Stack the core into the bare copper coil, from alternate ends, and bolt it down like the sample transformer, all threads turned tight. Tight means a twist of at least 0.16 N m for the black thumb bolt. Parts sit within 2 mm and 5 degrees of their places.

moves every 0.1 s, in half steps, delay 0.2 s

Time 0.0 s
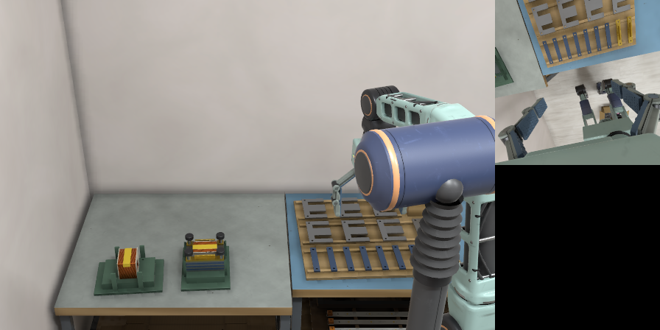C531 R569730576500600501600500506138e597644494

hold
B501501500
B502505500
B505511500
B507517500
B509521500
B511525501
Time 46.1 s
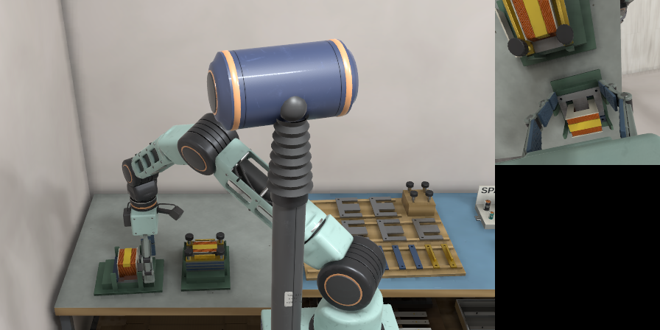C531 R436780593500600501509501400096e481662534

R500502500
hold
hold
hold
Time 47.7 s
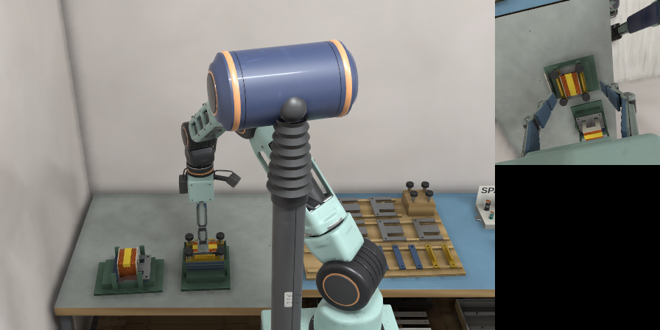C531 R478759597499600500508501400102e506638530

R623500514
R625500513501502498500
R627500515
R627500515
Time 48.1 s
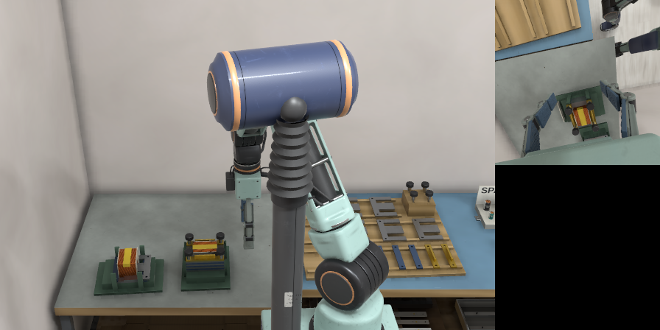C531 R505759600499600501507501400102e517633532

R627500515498502499500
R625500515
R625500515
R625502515
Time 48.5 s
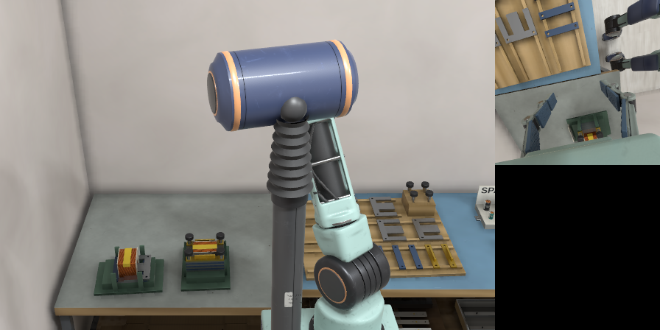C531 R533759603499600500506500400102e527632537

R621512513501502498500
R613530512
R586556509e517530558
R555572508
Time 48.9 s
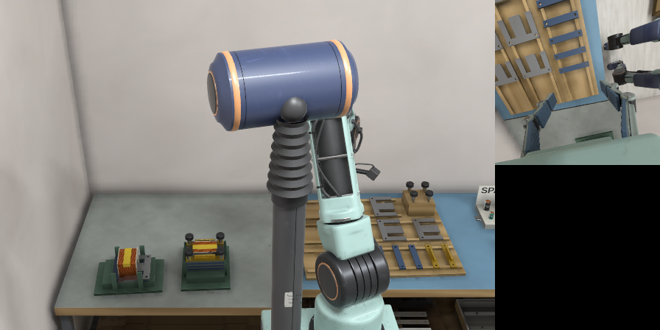C531 R560762605499600500505500400102e535634545

R526564503
R508542501
R500520500
R498506499
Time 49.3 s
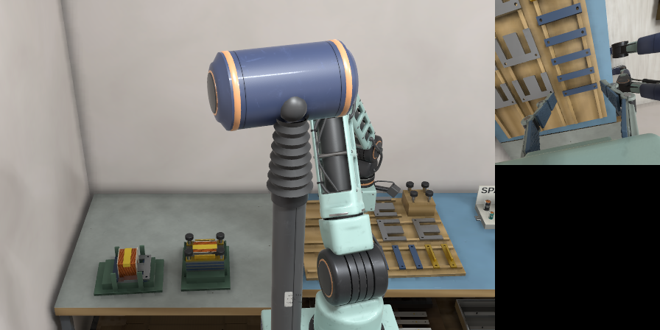C531 R568775606499600500505500400102e538641555

hold
hold
R499510497
R496520494
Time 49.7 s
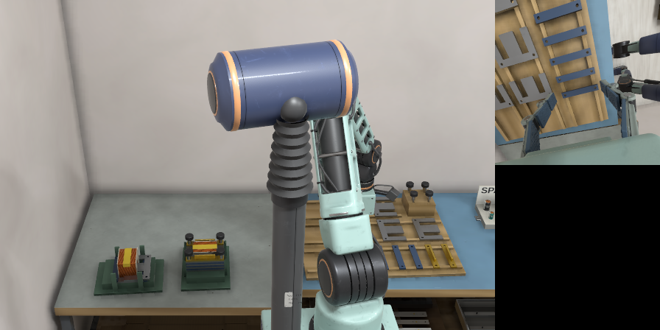C531 R568776606500600500505500400102e537641555

R496526494
R497528497
R500526500
R500520500
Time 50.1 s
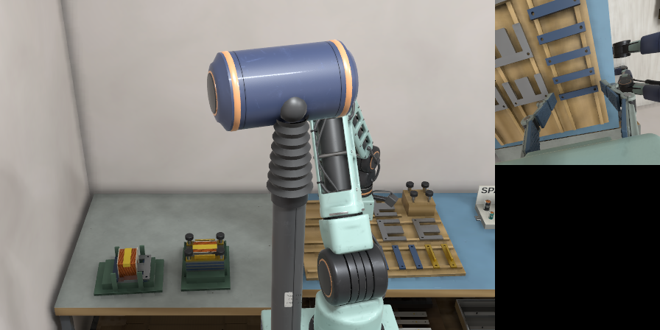C531 R567781605500600500505500400102e538643558

R499510502
R500504500
hold
hold
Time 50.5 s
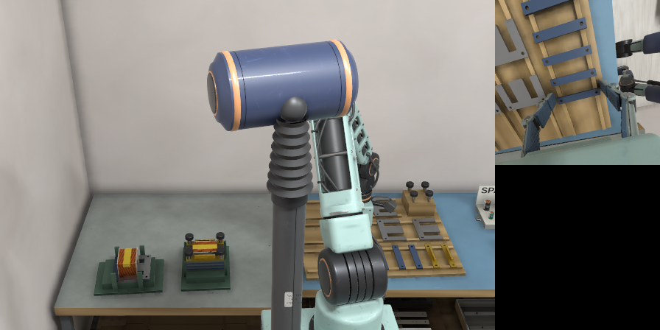C531 R567784606500600500505500400102e538645560

R500500500500500500484
hold
hold
hold
hold
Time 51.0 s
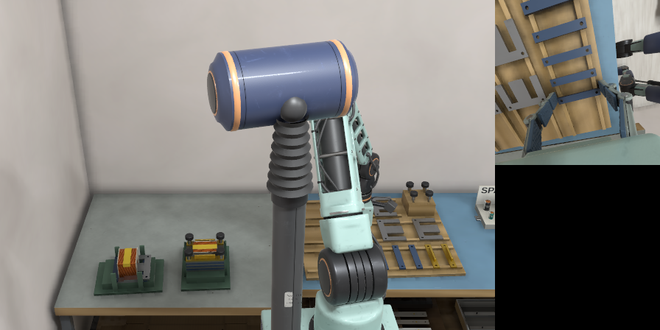C531 R567784605500600500505500400096e538645560

hold
R500482500
R500462500
R492434499
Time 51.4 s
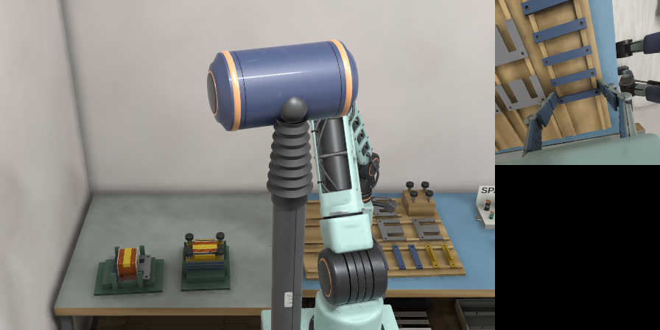C531 R567784605500600500505500400096e538644559

R479414499
R450412496
R419424493
R395450489
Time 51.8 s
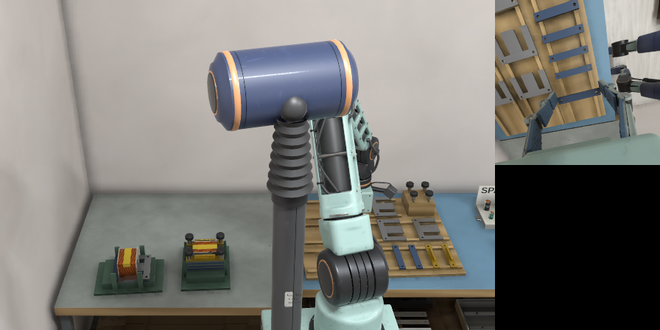C531 R564768605500600501505501400095e535635547

R383476488
R379494487500498500500
R377500486
R377500486499498502500
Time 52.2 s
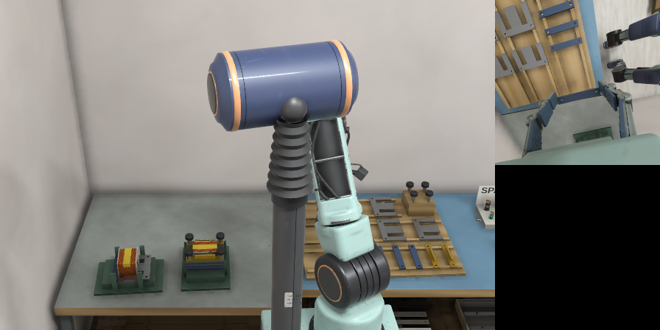C531 R540759603501600500505500400095e527632536

R375500487
R376500488
R377500486
R377502486
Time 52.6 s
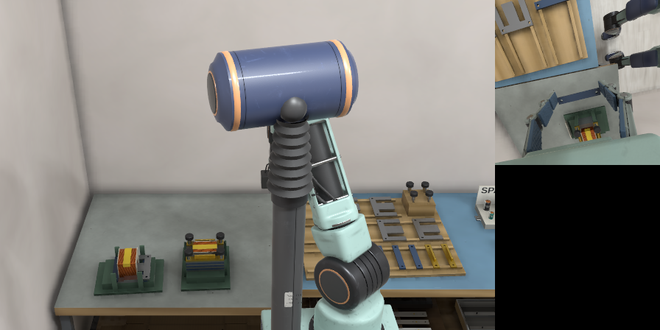C531 R513759600501600500506500400095e518633532

R376500488501498503500
R376500488
R378500489
R377500486499498502500
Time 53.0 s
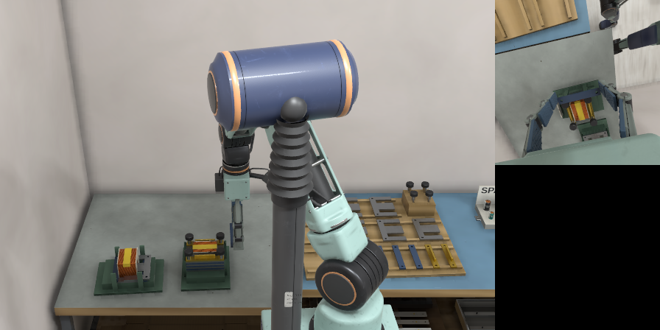C531 R485759597500600500507500400095e507637530

R377500486
R379504487
R379508487502498501500e440546495
R397522489e443550498
